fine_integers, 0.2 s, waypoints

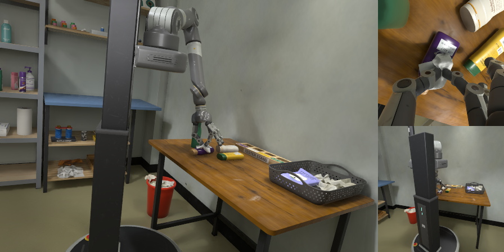R 368 200 820, 21 -13 -97, 84 -48 25, 0, tips 0 -11 176, 30 95 177, 0 11 180, -30 95 177. Base. Camera -46 -1096 1162, 23 95 -19, 97 -21 13
36763,19992,81982,25232,14612,1661,0,0,-1146,17632,3034,9454,17663,0,1101,17955,-3034,9458,17671,0,0,0

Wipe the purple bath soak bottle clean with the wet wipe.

36876,19953,81637,25160,14690,1575,0,0,3,17132,3034,9361,17656,0,-849,17056,-3034,9358,17671,-2,0,-2
